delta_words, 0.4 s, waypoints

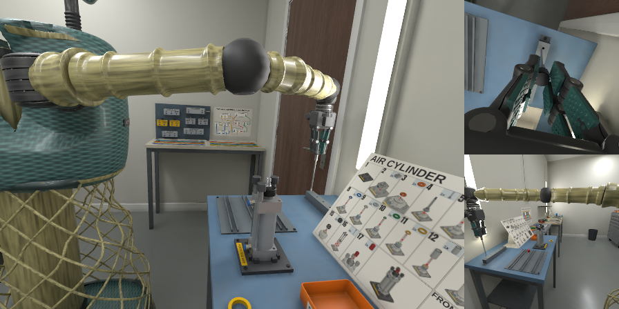R 356 149 840, 0 100 0, 99 0 13, 17. Base. Camera 376, 1 22 97, 100 -6 0

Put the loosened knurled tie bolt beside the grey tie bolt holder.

R left 1 down 7 tipaway 0 close 7 B500500500
